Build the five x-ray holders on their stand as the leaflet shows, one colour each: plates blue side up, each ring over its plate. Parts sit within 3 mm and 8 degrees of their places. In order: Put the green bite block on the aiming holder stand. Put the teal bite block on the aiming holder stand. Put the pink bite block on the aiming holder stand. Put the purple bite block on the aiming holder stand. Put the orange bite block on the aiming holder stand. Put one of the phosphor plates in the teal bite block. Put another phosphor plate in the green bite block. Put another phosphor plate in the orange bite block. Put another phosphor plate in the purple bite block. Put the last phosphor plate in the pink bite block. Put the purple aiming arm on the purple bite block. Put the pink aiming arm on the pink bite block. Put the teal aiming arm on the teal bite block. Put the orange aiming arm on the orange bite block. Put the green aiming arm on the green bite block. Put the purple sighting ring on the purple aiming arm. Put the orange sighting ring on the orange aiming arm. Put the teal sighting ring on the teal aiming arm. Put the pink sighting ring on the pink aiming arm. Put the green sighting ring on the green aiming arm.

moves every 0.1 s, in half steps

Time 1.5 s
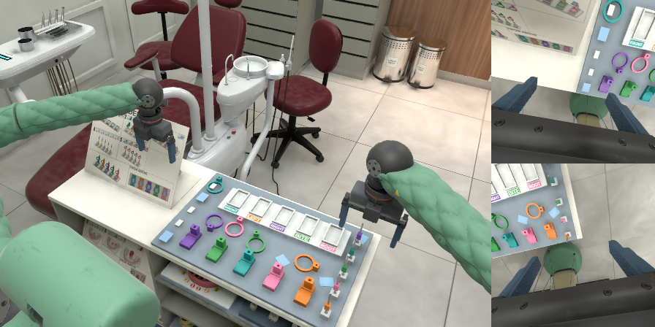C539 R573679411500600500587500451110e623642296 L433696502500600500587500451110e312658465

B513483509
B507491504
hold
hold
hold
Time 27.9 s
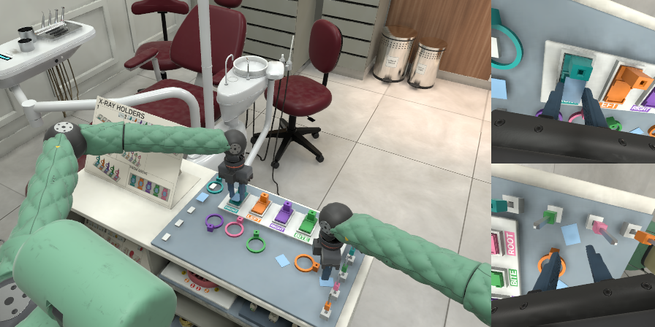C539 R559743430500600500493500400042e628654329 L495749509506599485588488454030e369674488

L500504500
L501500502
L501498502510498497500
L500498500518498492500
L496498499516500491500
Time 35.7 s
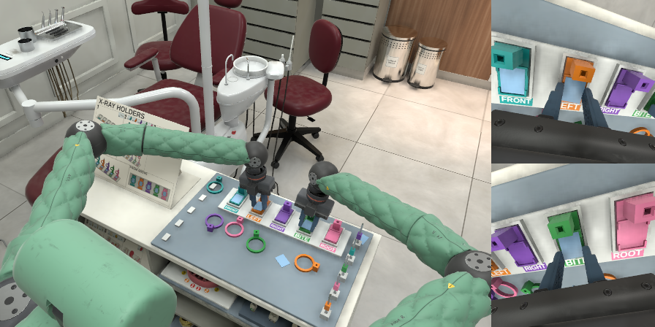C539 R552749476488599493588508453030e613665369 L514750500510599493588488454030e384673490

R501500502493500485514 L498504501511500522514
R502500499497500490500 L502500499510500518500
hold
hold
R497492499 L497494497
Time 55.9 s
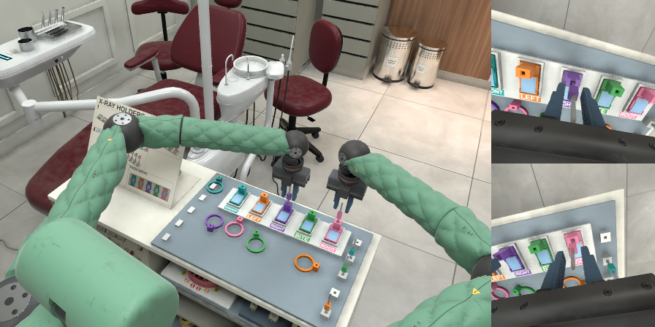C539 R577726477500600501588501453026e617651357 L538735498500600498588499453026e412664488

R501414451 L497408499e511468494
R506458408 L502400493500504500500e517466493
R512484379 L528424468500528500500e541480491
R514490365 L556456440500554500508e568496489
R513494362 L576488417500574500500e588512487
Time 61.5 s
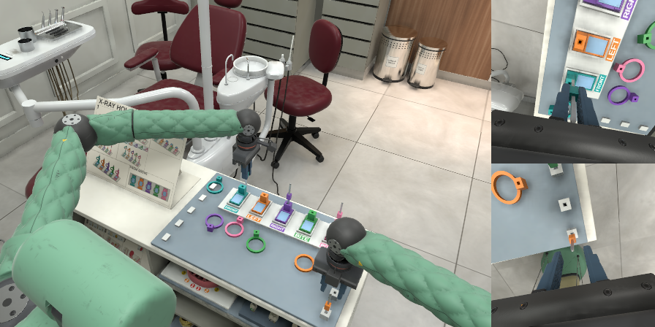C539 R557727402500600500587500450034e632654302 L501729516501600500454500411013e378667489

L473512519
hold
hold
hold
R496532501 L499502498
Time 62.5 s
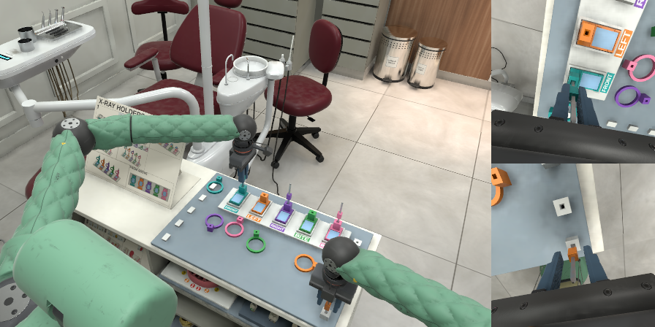C539 R557745402500600500586500450034e633661305 L500736518501600500454500411013e376671489

R497510499 L497508499
R497502499500500500475 L497502499502500499513
R497500499 L497502499
hold
hold
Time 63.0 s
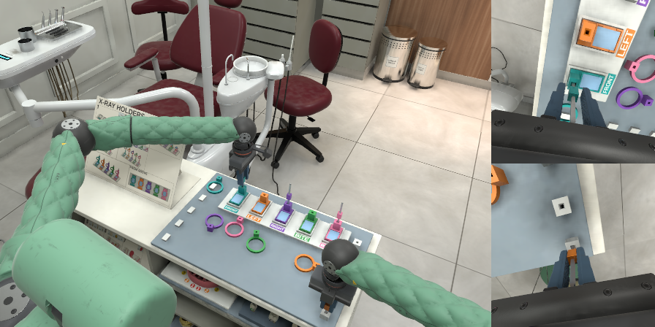C539 R557746402500600500586500450013e633661306 L500737518501600500454501411026e376671489

R497494499 L497492499
R497476499 L497470499
R497458499500500500495 L497444499
R497448499500500500504 L497418499e515470500
R496450506 L496410493500504500500e512464498
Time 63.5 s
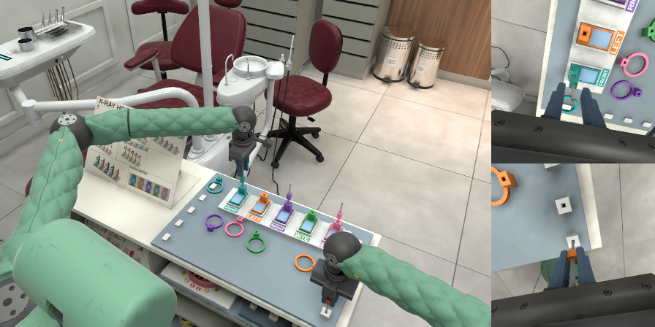C539 R557738402500600500586500450013e633659304 L499725518501600501453501412026e375667488

R483454539 L480424471500528500500e492474496
R468458577499498498500 L461452443498556501512e468488493
R454470607 L442500422498580501500e449510491
R449478617e465474635 L435540409500590500500e440530490
R450482621e458478633 L435562401500594500500e441540492
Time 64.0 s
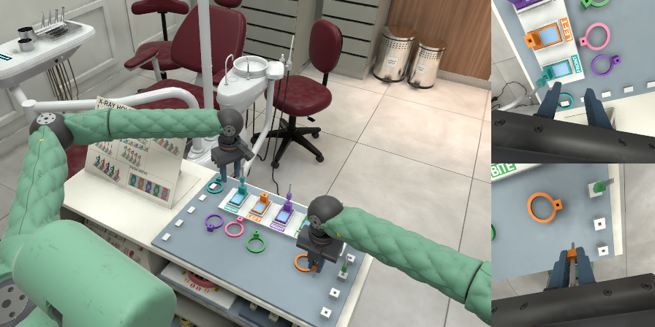C539 R548730426500600499587499450013e628652327 L487722501501600500411501455038e363664486

R450482621503498501500e453484630 L437570401501594502500e444542489
R452486618e450492625 L444572409501586502500e453542490
R452488620502498499500 L448574416498578501500e461538489
R452490620 L458562436498560501500e472536492
R452492620502498499500 L471550455500544500500e484528495
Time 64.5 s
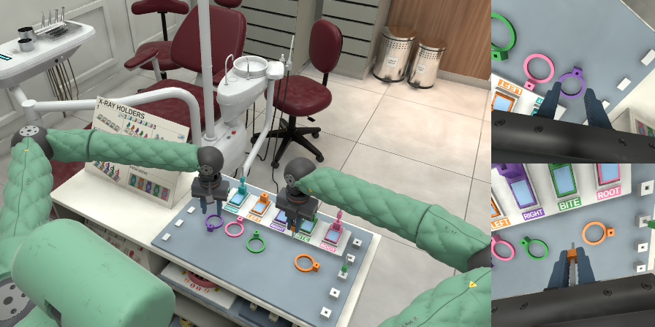C539 R536727458500600499588499452013e615647359 L474741481500600500402500521038e349673483

R452492620 L486528475500524500500e496520499
R454494620 Le505512503
R454494620502498499500
R454500618 L501498496
R457502615
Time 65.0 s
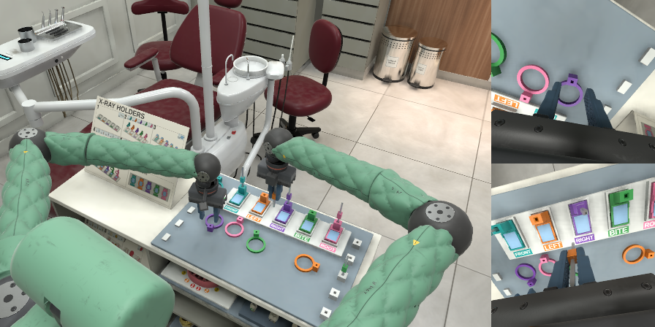C539 R524727491500600499588499453013e597649386 L472744479500600500404500528038e347675482

R460504605
R470512583
R478518557503498501500
R492512528
R502502506502500499500
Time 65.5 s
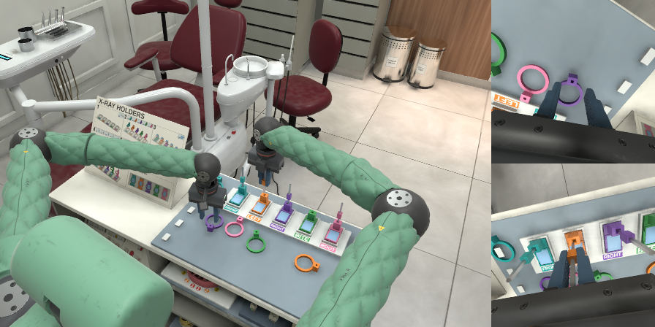C539 R518730508500600500589500454013e583655400 L473743479500600500404500527038e347675482

R503496497
hold
hold
hold
R503498497
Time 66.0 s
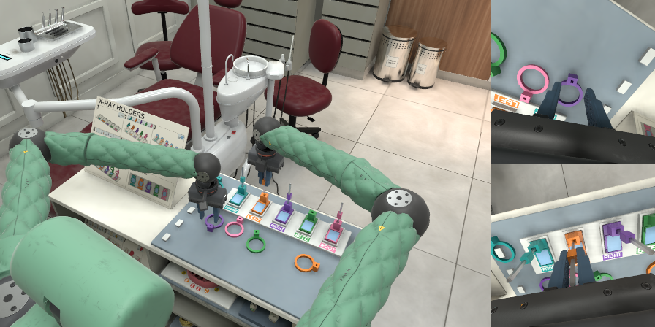C539 R518730508500600500589500454013e583654400 L472743479500600500404500527038e347675482

R505498496 L503496497
R504496494
R503496495
hold
hold
R499504498502500499500
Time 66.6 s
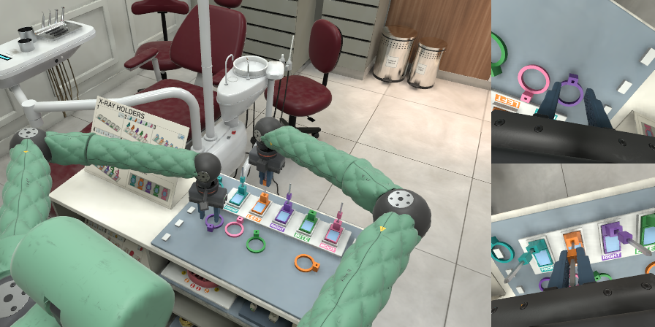C539 R519731508500600500589500453013e583655400 L473743479500600500404500527038e347675482

R499512498503500501500 L501498497
R501518496503500501500
R501518497
R501518497e487518512
R502516499
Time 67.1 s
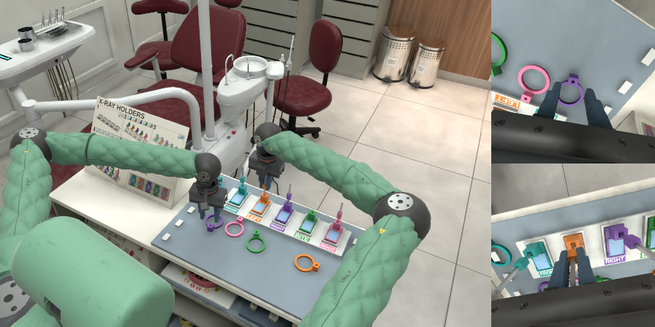C539 R518736508500600501589501453013e584657400 L473743479500600500404500527038e347675482

R502508499
R502502499500500500513
hold
hold
hold
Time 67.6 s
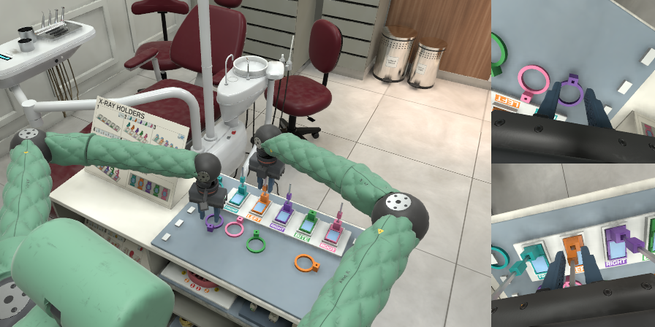C539 R519737508500600501589500453026e583657400 L473743479500600500404500527038e347675482

R499492496
R499468496
R501440496
R501414497
R506404492
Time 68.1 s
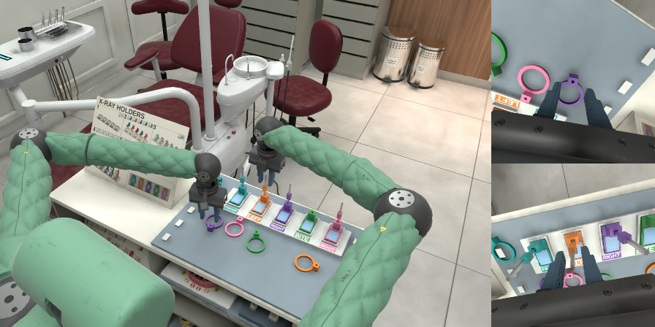C539 R519727508500600501589500454026e584653399 L473743479500600500404500527038e347675482

R524424465e518470477
R550462434500500500508e548482453
R571486412e568494436
R576496402e574504428
R578502397e576508421
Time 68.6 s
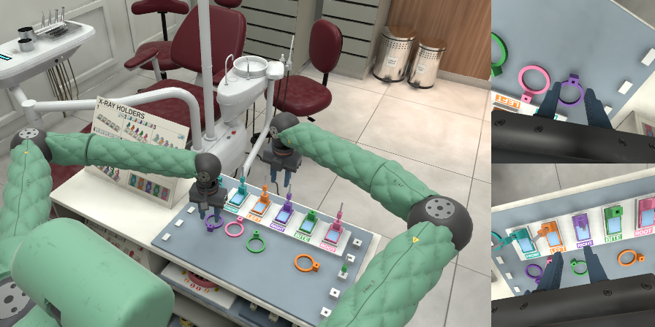C539 R531717491500600502588501453034e598645383 L473743479500600500404500527038e348675482

R577508398e571512419
R577510398498502501500e567514415
R578510397e564518412
R577510400e559518410
R577514400e553518410
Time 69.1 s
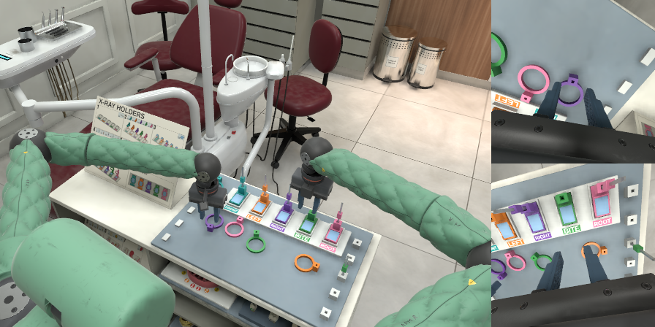C539 R550720465500600501588501453034e616647357 L473743479500600500404500527038e347676482

R577516400
R577516400
R570516404
R569518409e534526409
R555518428497502499500e524518429
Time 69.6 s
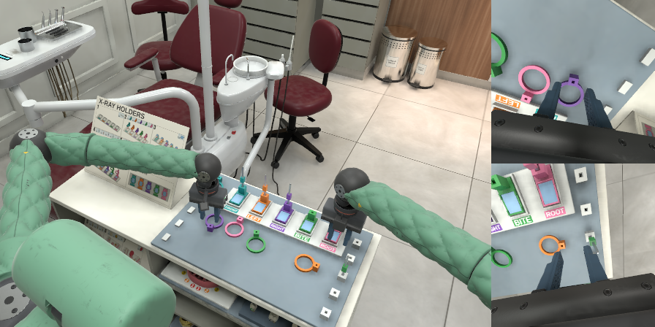C539 R569725440500600501588501453034e628652328 L473743479500600500404500527038e347675482

R540516447e515516453
R520510471
R505500490
hold
hold
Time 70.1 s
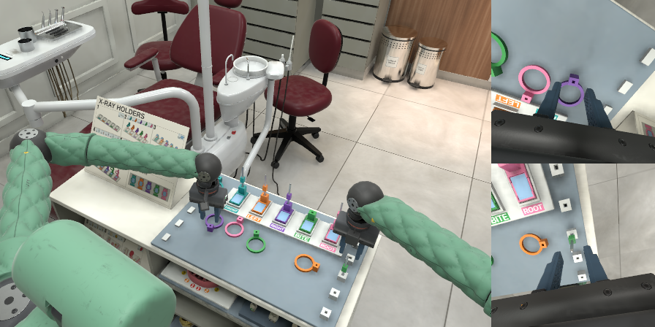C539 R575727432500600500588500452034e630654320 L473743479500600500404500527038e347676482

hold
hold
R497496499
R496496499
hold
hold
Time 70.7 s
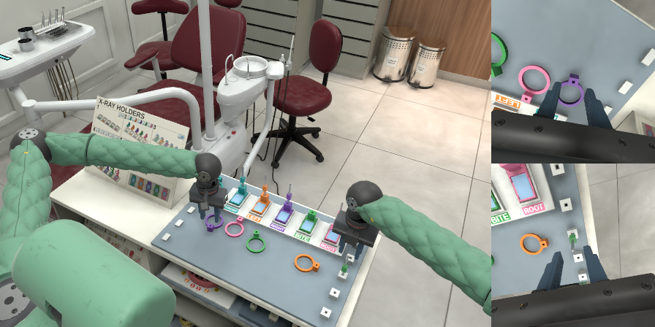C539 R574727433500600500588500452034e630654320 L473743479500600500404500527038e347676482

hold
R500534500
R498570501
R497578499e500532525
R499566498e499528523
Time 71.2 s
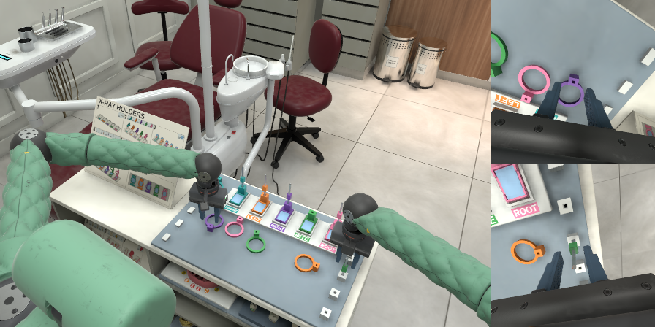C539 R574740433500600500588500452034e630658322 L473743479500600500404500527038e347676482

R499544498e499518517
R499524498e499514515
R499510496
R497504499500500500475
hold
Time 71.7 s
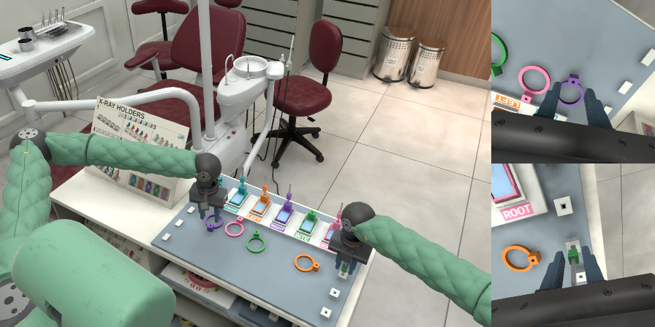C539 R574746433500600500588500452018e631661323 L473743479500600500404500527038e347676482

hold
R499496498
R499494498
R499476498500500500495
R499458498
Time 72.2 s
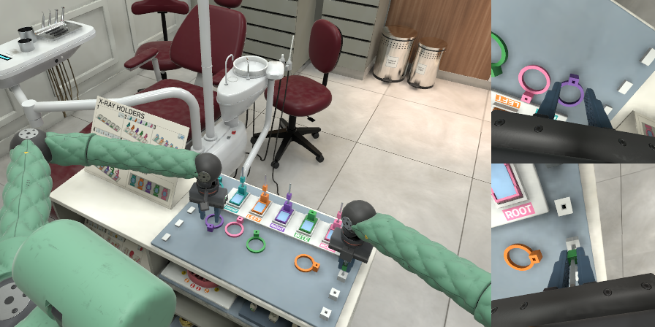C539 R574743433500600500588500452013e631661323 L473743479500600500404500527038e347676482

R499448498
R495448504
R485448538e485478547
R474450576e473474586
R463458606500498500500e462478613
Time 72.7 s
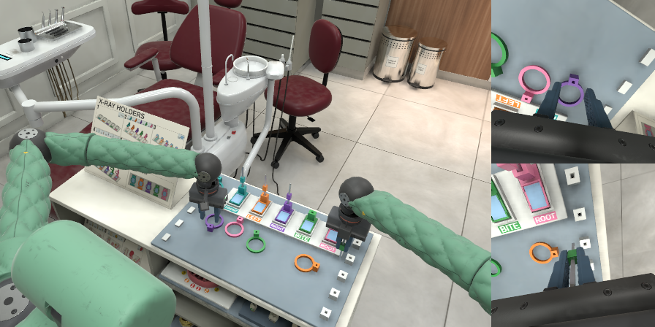C539 R571731444500600499588500452013e628655330 L473743479500600500404500527038e347675482

R458470618e455486621
R456478625e446492628
R457484621502498499500e441500626
R457492616e438506621
R460498611
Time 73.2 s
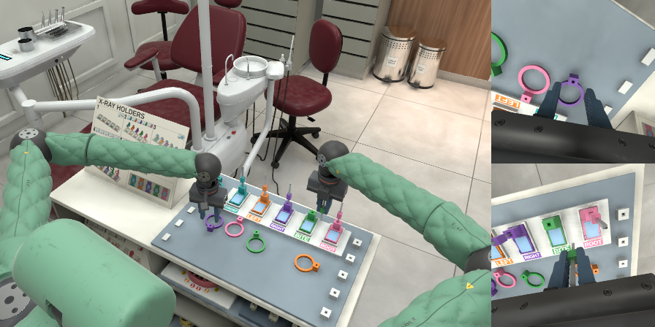C539 R561727476500600499588500453013e615651360 L473743479500600500404500527038e347676482

R471512587
R481520559
R492516528
hold
L501496496
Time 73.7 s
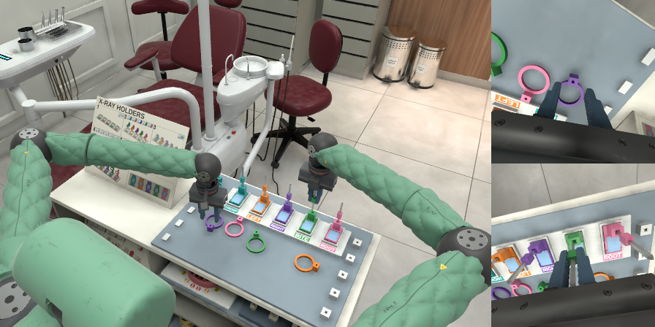C539 R557730488500600500588500453013e608654373 L473743479500600500404500527038e347675482

hold
hold
hold
R503500497
hold
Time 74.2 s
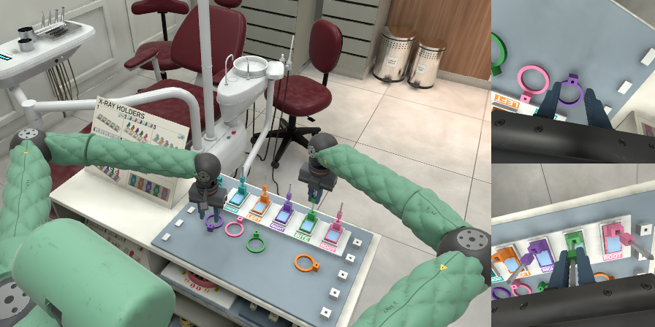C539 R557731488500600500588500453013e608654373 L473743479500600500404500527038e347676482

hold
hold
hold
R503504497502498499500
R503510497 L501500497
R503518495503500501500 L501522497
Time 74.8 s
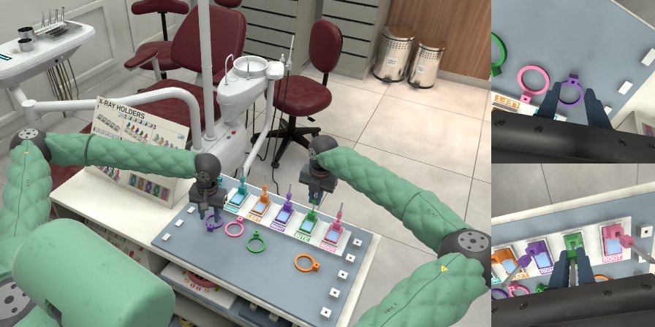C539 R558732488500600501589500454013e609655372 L473744479500600500404500527038e347676482

R501520496 L501542497
R501520497 L501548497e514524506
R500514500 L501536497e514514506
R502508499 L501522497
R501504497500500500513 L499510496500500500474
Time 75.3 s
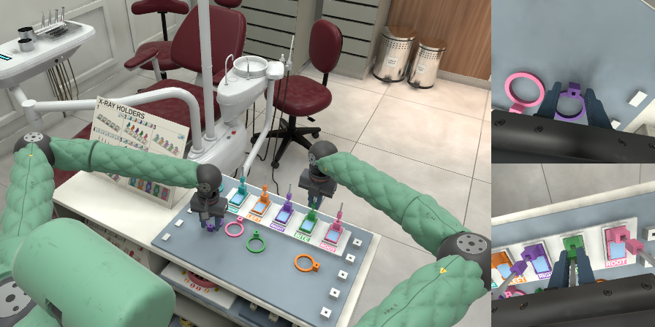C539 R558737488499600501589501454013e609658373 L473754479500600500404500527038e348679483

hold
L501498497
hold
R501492497 L502494499502498499500
R501466497 L506474500502492499493
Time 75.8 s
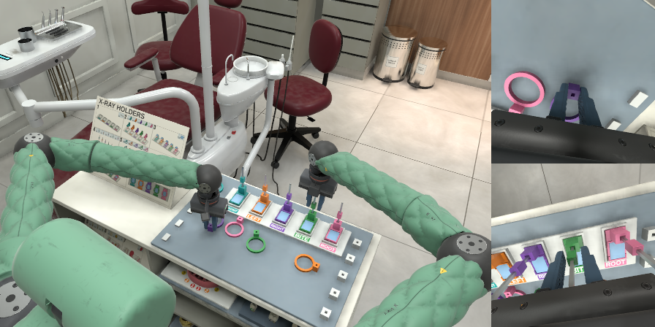C539 R558737488499600501589501454026e609658373 L473754479500600500404500526017e348680483

R499436496 L515450501500480500500
R499408496e489464504 L536436507500454500500
R499404492500504500500 L555436514500428500500
R501434470500528500500 L569440518501412502500e579476523
R500480441500556500512 L574444521500408500500e578476521
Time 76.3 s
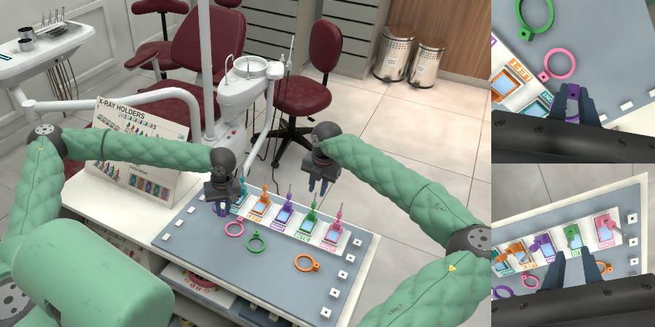C539 R558718484500600501581501442026e609648369 L486739483500600500405500470017e358674486

R502516422500574500500 L576448520500408500500e579480519
R500530414500582500500 L572452521500406500500e576480516
R499540410498586501500 L571454519502406499500
R497544411498588501500 L572454521502404499500
R497548413498586501500e525510459 L571458519500406500500e583484509
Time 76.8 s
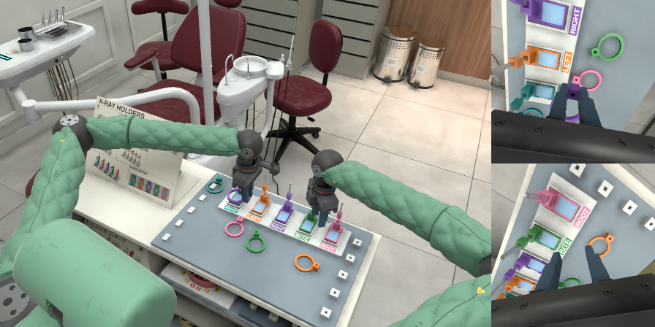C539 R557728462501600501519500402038e617647355 L505727488500600500460500408017e377667489

R498550415501586502500e523510459 L572460521500406500500e582482507
R499548416501582502500e523514459 L572462521502406499500e583482505
R497548423500576500500e521520466 L571464519502406499500e582484501
R496546434498564501500e515522476 L572464521502404499500e584484499
R497538451498546501500e510520486 L570466522501406497500e583486497
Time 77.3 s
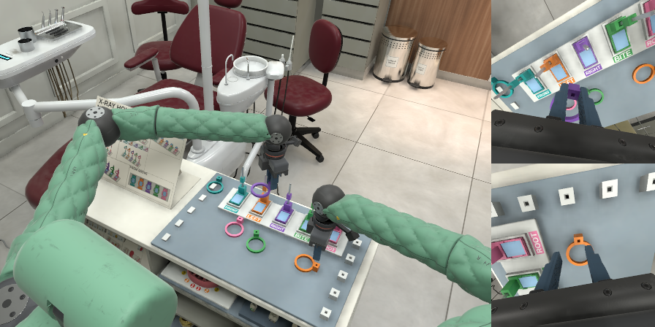C539 R556742442500600500454500411038e623649342 L525718494499600500544501410017e396661489

R498520473500524500500 L566472521501410497500e580488495
R498504492500508500500 L559480519500416500500e578494494
L547490515500432500500e565498494
R496496499500500500500 L533502511501452497500
L518502505501472497500
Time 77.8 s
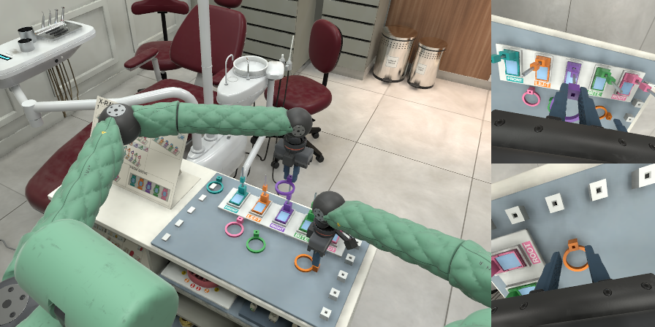C539 R556743440500600500448500415038e624649340 L538716498500600500588500452017e411657487

R497496499
hold
hold
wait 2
R496496501 L496498499
hold
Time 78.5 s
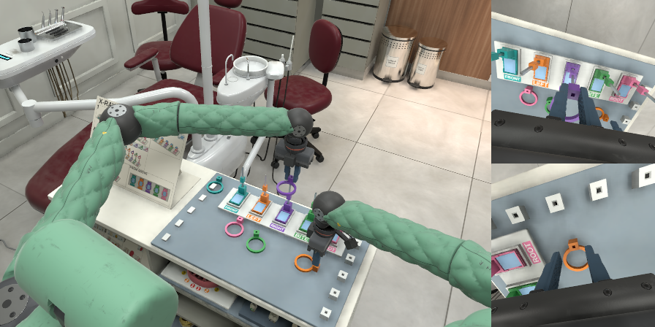C539 R556743441500600500448500415038e624649340 L538716498500600500589500454017e412657487

R496496499 L496496499
hold
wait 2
L497502499
R496502499 L498512501500502500500
R496522499 L496526501
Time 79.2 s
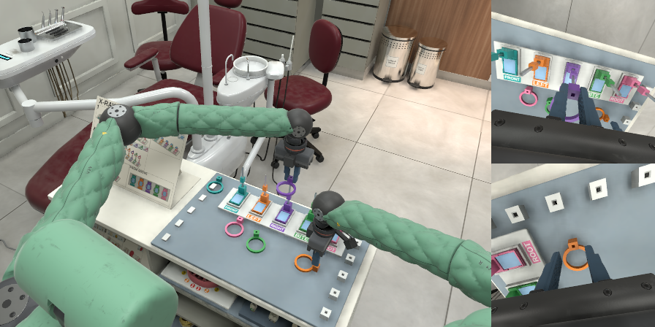C539 R556744440500600500448501415038e624650341 L538717498500600500588500453017e412658487

R496544499 L496538501
R498546501 L498548501
R498536501 L497552499
R497522499 L497536497e511522501
R497510497500500500474 L496516499502500499513e513514500
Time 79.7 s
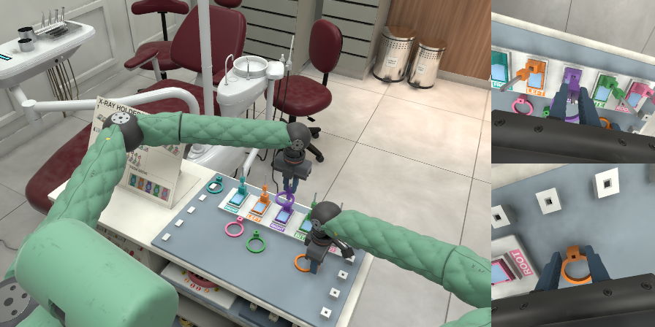C539 R556754441500600500448500415038e624655343 L538729498500600500588500453017e412664488

Le513514500
R497498499
hold
L497496499
R498498501500500500493 L497484499
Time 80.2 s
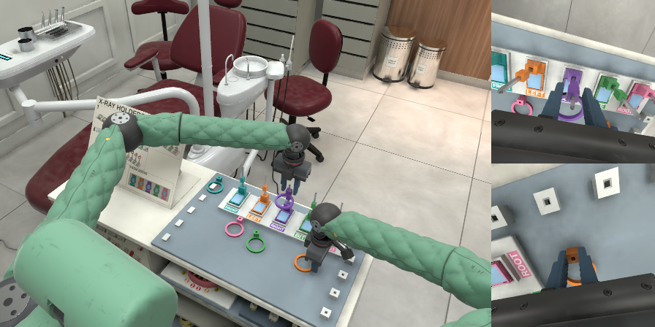C539 R556754440500600500448500415018e624655343 L538730498500600501588501453030e412664488

L497468499
L497452499e511486496
R496494499500498500500 L491444499e505480496
R494472506500494500500 L463436501e477478499
R488448516500488500500e488478521 L425438503e442482502
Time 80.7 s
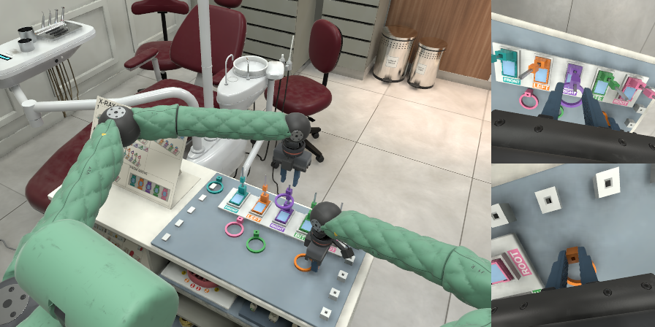C539 R556753441500600500450500414018e624654343 L536718498500600501588501453030e409658487

R473432540499472498500 L393448507e411488503
R457424564499456498500 L372462507e393494501
R446428582500444500500 L366478507e387502496
R445430591500436500500 L366484507498500501500e388506492
R444432595500432500500 L367488505e384514486
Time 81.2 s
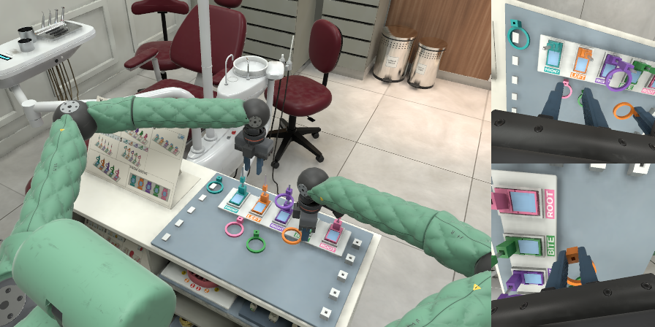C539 R546735458500600500488500401018e615646358 L504710501500600501588500453030e378655487

R442436596502432499500 L365492505e383516481
R442442596502432499500 L365494505e385520476
R441442597500430500500 L365494505e390516470
R439446599500428500500 L365496505e392520465
R443452598503428501500 L369498504e395522460
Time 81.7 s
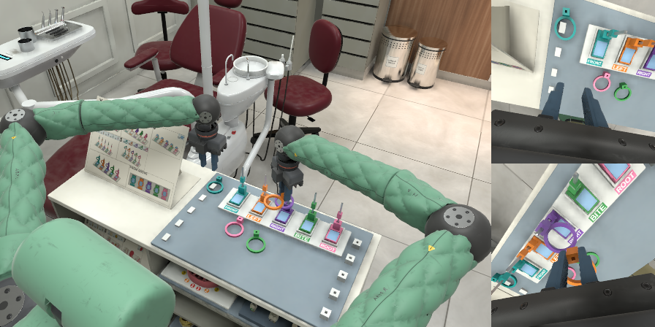C539 R531720485500600499550499413018e599644381 L469709504500600501588500453030e344658479

R445460597503430501500 L371500503e397524455
R448468592502434499500 L369500504e398524449
R458490572502446499500 L367502505498498501500e403526445
R473508546502464499500 L372504505e408530443
R488512523502482499500 L377506503e416526441
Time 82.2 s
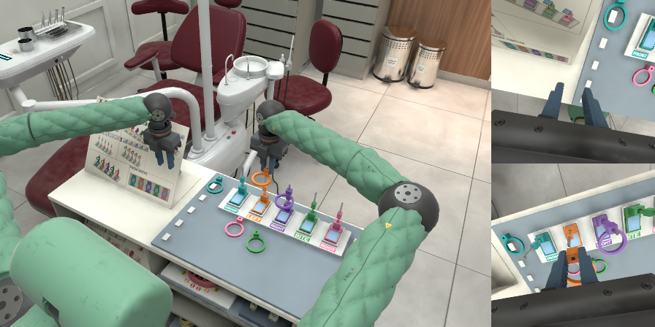C539 R519715507500600500587500450018e584647397 L434710506501600500588499453030e315664464

L385506503501500502500
L406506501
L427510500
L462508500
L487502500
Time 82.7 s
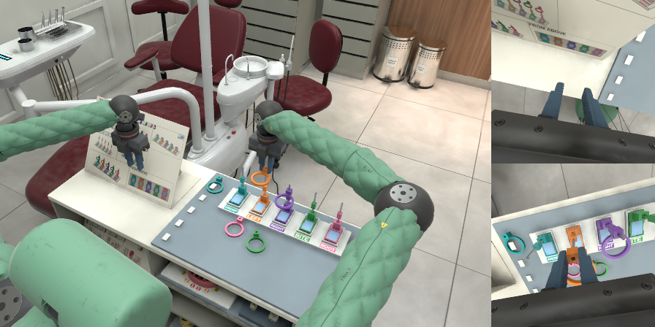C539 R518716508500600500588500452018e583648398 L411713508500600500588500453030e299670452

hold
hold
hold
hold
R501494496 L501494497
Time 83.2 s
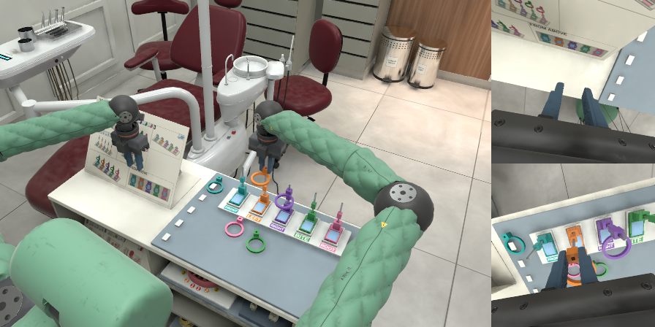C539 R518716508500600500588500452018e583648398 L411713508500600500589500453030e298670452

R503494495 L503494497
hold
R503496495 L503496495
hold
hold
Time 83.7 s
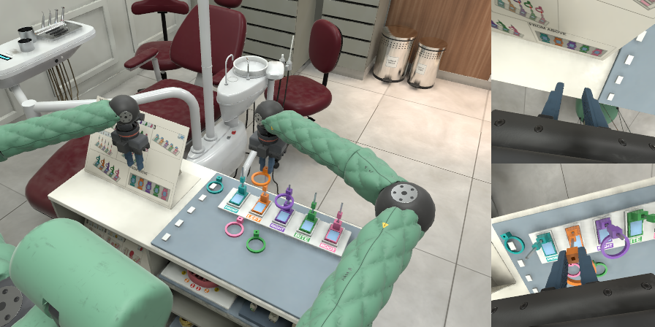C539 R519716508500600500588500452018e583648398 L412713508500600500589500453030e299670452

R499504498499498503500 L501496497
R499514498499496503500
R502528499
R502538499
R503548497
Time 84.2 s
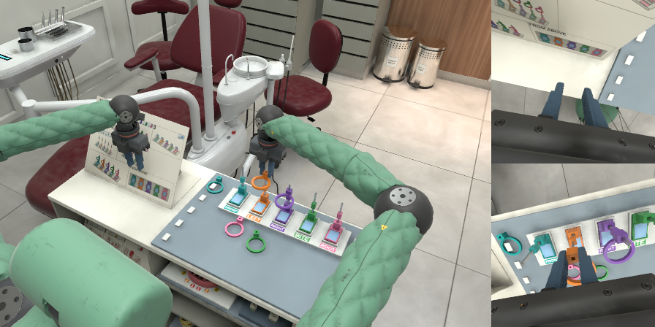C539 R519721508499600500588501453018e583652399 L412713508500600500589500453030e299670452

R503552495
R503536497
R501514497502500499513
R499502496
hold
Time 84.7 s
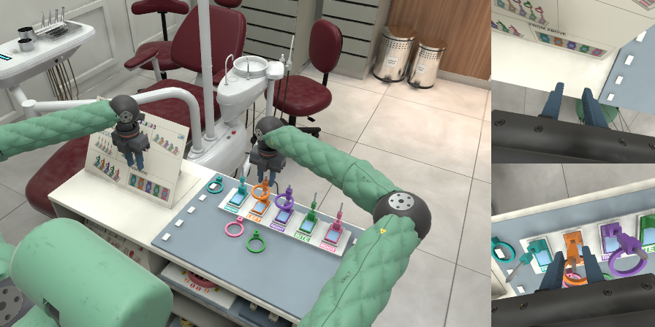C539 R519730508499600500588501453031e584656399 L412713508500600500589500453030e299670452

hold
R501494497
R501480497
R501460497
R501442497
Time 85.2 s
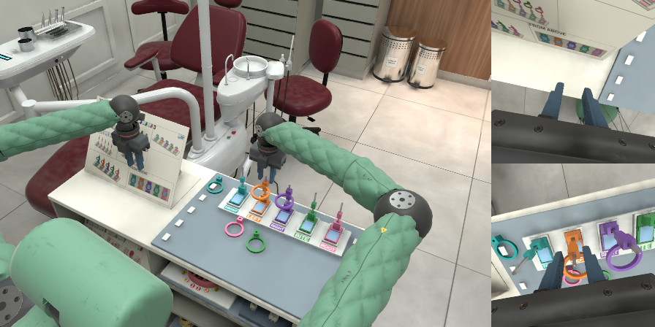C539 R519725508499600500588501453031e584654399 L412713508500600500589500453030e299670452

R496432501500498500500
R472436517e455478529
R443452537500496500507
R417478556500494500500
R409504563500492500500
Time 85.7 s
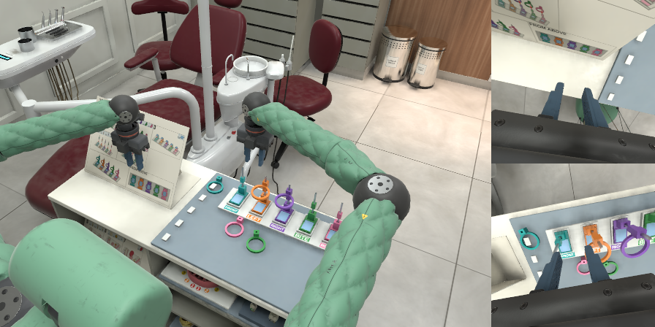C539 R506714518499600500590500457038e573649406 L411713508500600500589500454030e299670452

R401524565500492500500
R409534563502494499500
R413550557502494499500
R418562553502494499500e380558557
R430578545502494499500
